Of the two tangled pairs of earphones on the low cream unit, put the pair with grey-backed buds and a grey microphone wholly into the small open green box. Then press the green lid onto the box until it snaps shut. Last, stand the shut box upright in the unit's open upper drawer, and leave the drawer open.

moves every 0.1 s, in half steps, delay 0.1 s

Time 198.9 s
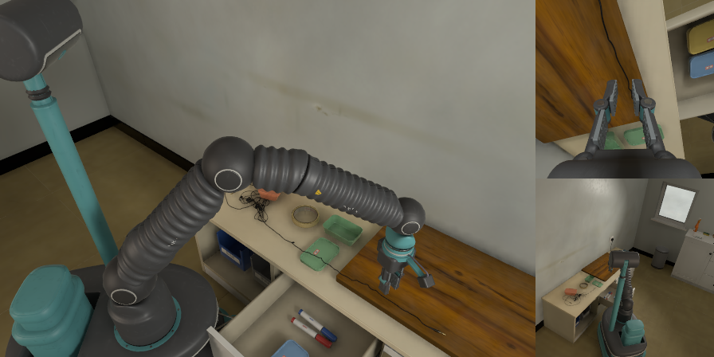C538 R566702399501600500410500457020e480606395

R400494587500560500500
R399500589500560503500
R400504587500560503500
R404508585502560501500
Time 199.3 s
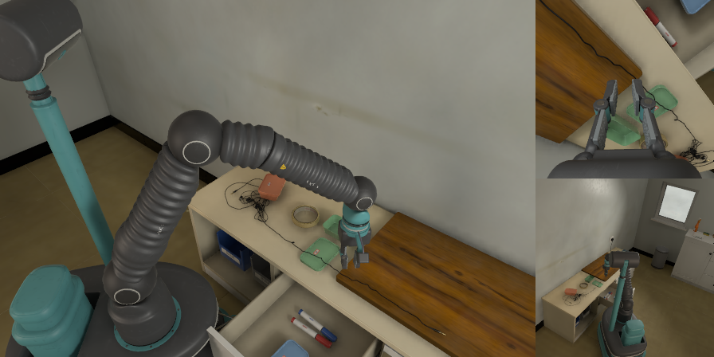C538 R545702418501600499400500499020e464596402

R408512583502556501500
R413518577502552501500
R420522572502550501500
R430522565502546501500
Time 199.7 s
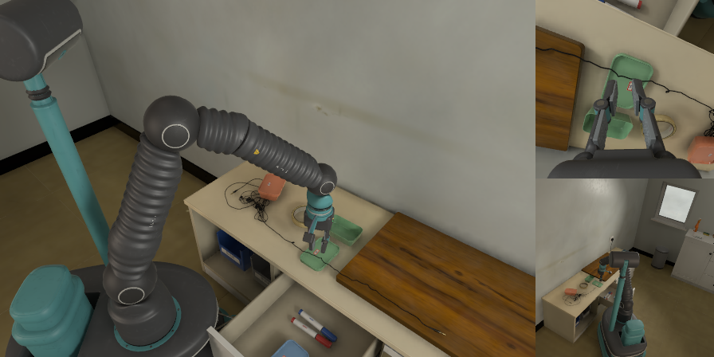C538 R526705435501600500407501538020e453590408

R438526558502540501500
R444526553502538501500
R452526546502534501500
R471516528502520501500
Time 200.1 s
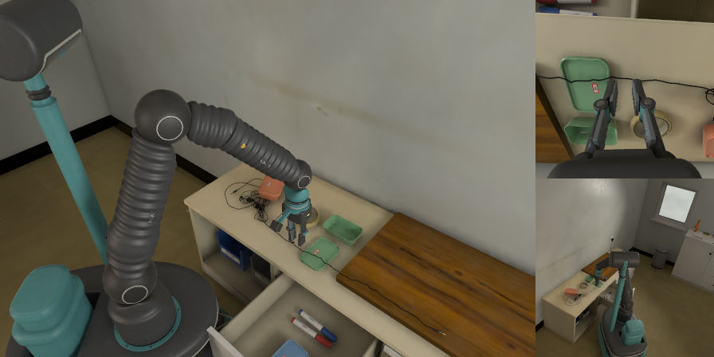C538 R513710447501600500423501563020e448589412

hold
hold
R502500501
R500500500500500500500
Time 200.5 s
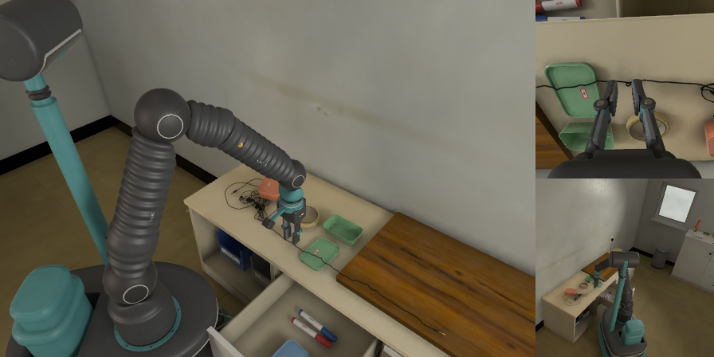C538 R511711449500600500426500568020e447589414

R500500500
R498508503500500500496
R495524509
R495534509
R496532505
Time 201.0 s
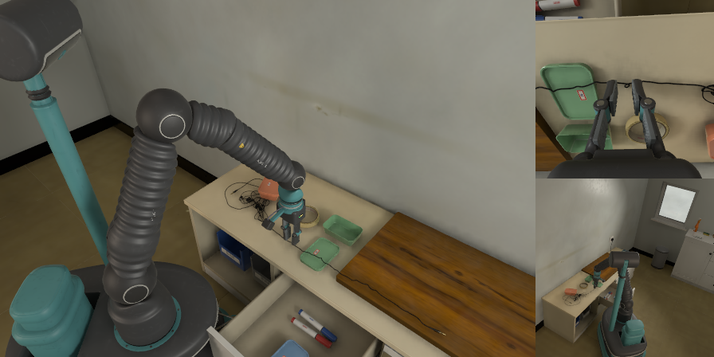C538 R510714450500600500426500568020e448590415

R499522502500500500510
R500510500
hold
hold
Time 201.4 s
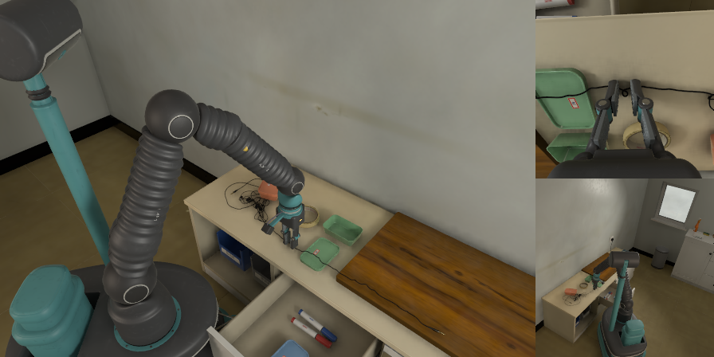C538 R510718451500600500426500568016e451591417

hold
hold
hold
hold
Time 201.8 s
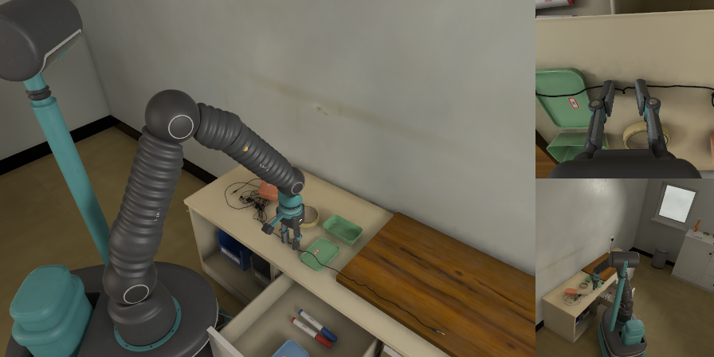C538 R510718451500600500426500568030e451591417

R498502499500500500515
hold
R500502500
hold
